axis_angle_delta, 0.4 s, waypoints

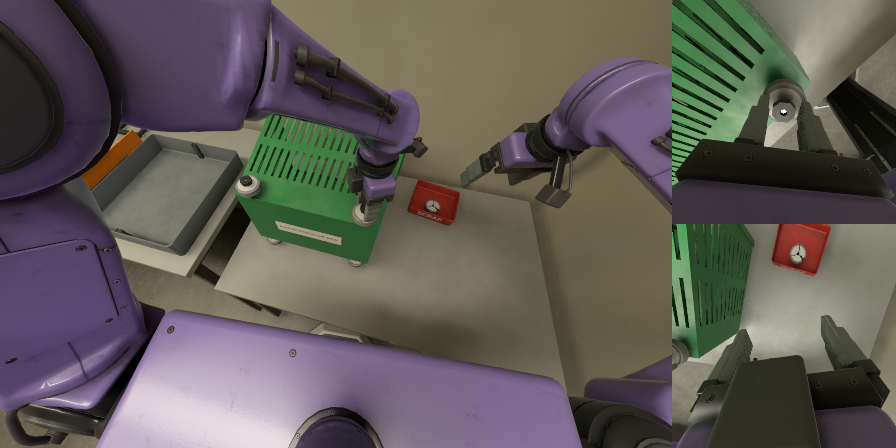R 478 -253 395, 31 6 -95, 19 -98 0, 90. L 409 -12 335, 0 0 -100, -92 -39 0, 37. Base. Head 9 60. Camera 116 10 745, 50 8 -86, 16 -99 0

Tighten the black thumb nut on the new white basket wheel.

right position: 0.0 0.0 0.0
left position: 0.0 0.0 0.0; rotation: 0.01 -0.01 1.00 5.8; gripper: 0.0
base: 0.0 0.0 0.0
